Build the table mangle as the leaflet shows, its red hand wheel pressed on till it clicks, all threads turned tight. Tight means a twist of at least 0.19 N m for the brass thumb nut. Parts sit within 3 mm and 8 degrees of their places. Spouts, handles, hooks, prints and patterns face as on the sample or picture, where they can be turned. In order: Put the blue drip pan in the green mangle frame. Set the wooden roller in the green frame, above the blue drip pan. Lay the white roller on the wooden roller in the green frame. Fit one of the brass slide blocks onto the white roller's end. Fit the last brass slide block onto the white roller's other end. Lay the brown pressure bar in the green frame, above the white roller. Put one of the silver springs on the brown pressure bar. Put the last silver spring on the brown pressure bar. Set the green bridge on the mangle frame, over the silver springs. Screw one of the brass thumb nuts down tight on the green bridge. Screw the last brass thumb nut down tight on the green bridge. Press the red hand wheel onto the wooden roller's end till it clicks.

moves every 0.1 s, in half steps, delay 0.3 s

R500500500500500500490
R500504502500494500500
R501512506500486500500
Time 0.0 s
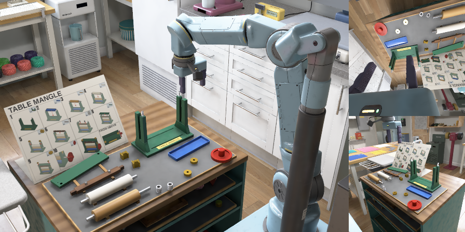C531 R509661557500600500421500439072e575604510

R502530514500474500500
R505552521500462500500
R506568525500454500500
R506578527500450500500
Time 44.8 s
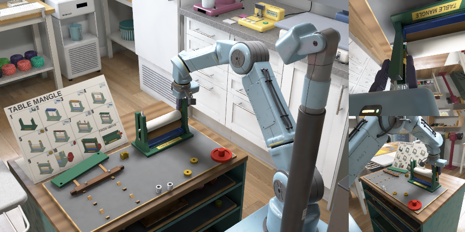C531 R506714622491599511421499439035e559634559

R498438500
R500428500
R500430500
R500444500
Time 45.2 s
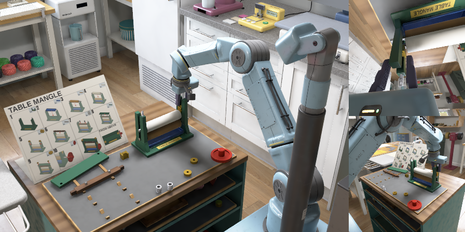C531 R505707622491599511421500439035e559632558

R500464500
R500484500
hold
R500500500
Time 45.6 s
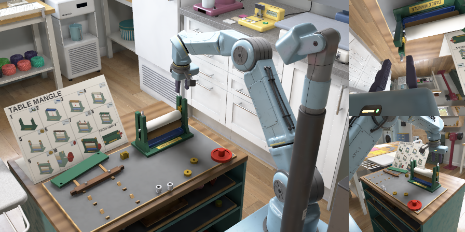C531 R505694622491599511421499439035e560629554

hold
B500501500
B500510500
B500524500
B500538500
B500543500
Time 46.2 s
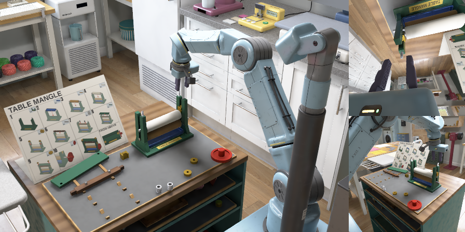C531 R505692622491599511421499439035e560629554

B500538500
B500525500
hold
hold
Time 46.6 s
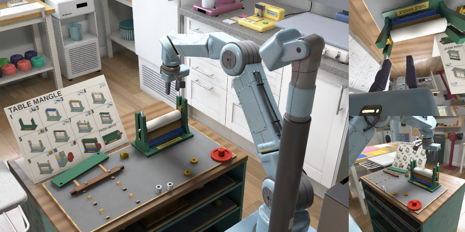C531 R494692613491599511421499439035e549629546

hold
hold
hold
hold
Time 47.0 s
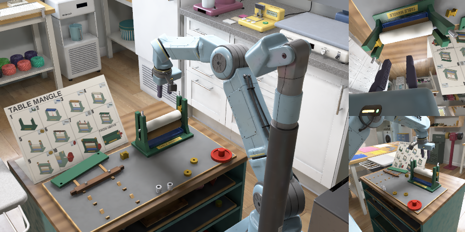C531 R489692610491599511421499439035e543629542

hold
R484496488497500496500
R466492475495502493500
R439494455493504491500
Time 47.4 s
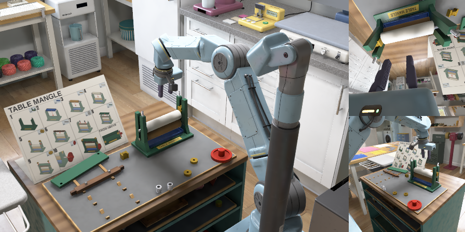C531 R489692610491599511421499439035e544629542

R425498442490504487500
R411500434488504486500
R411502434488504486500
R413512434488504486500
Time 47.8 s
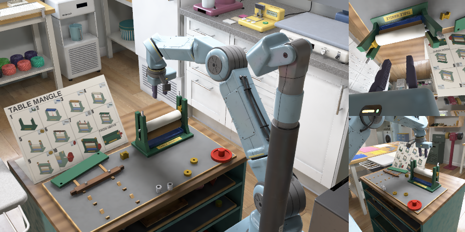C531 R482691604495600508420501440035e538630540

R416526438490504487500
R425552444492504489500
R441576454493502491500
R464594473495502495500
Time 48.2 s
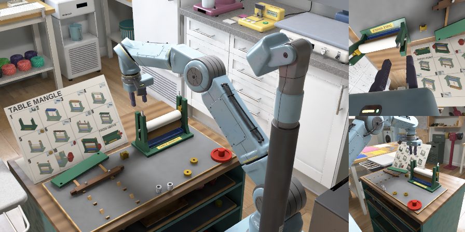C531 R464692590506600498418504442035e522638538

R480606485497500496500
R493608495498500498500
R500602498e495532523
R502580500
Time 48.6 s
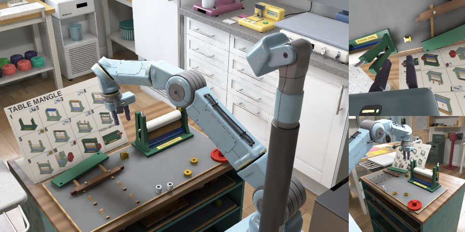C531 R450707580513599493417507444035e509648537

R502550500
R500526498
hold
hold
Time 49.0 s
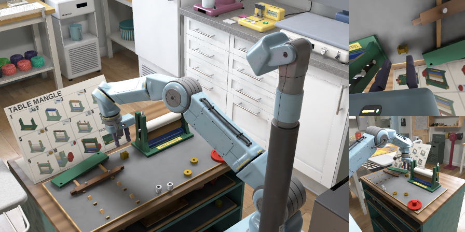C531 R450728580514599492417507444035e507655541

hold
R498516502500502502500
R501532504500504502500
R503536506
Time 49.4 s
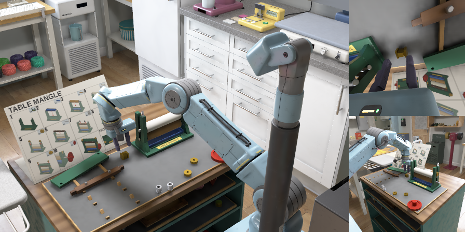C531 R450731580513599492417507444035e507656541

R505530503
R502516502
hold
hold
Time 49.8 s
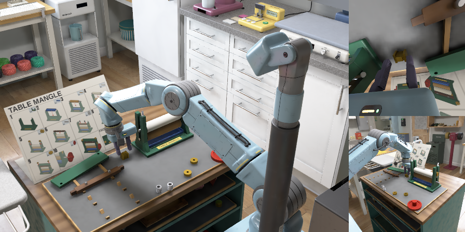C531 R450737581513599492416506445035e507659543

R500500500502500500465
hold
R500500500500500500500
hold
hold
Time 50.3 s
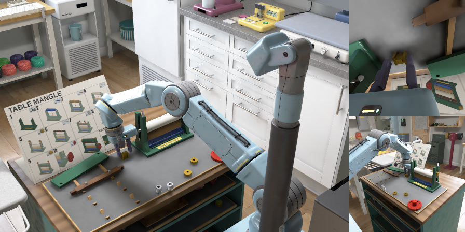C531 R450739581513599493416507446032e507659543

hold
hold
hold
R500494500
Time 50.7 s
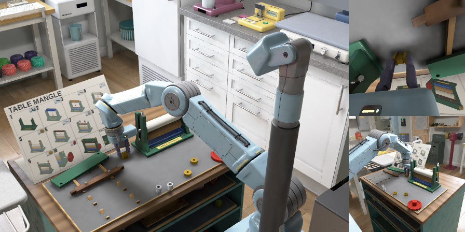C531 R450739581513599492416507446026e507659543

R500482500e502482502
R500466500e502466502
R500458500e500458502
R500464500e500464500
R500476500e500476500
R500492500
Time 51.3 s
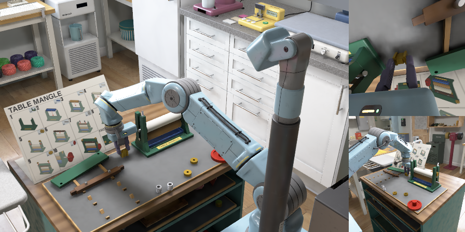C531 R450735581513599492416506446026e507656543

hold
hold
hold
hold
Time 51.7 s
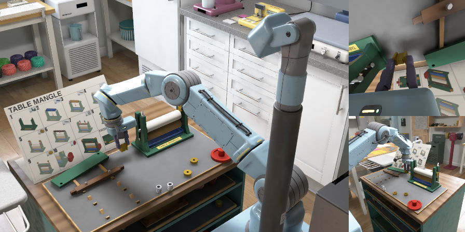C531 R450730581513599492416506446026e507650543

R500478500
R500454500500498500500
R500422500
R500404500500498500500
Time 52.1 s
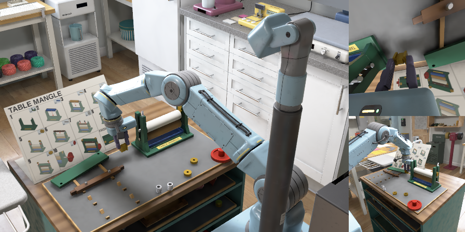C531 R450729581513599492416506446026e507650543

R500390500500496500500
R502388500
R507390505500496498500
R518396513
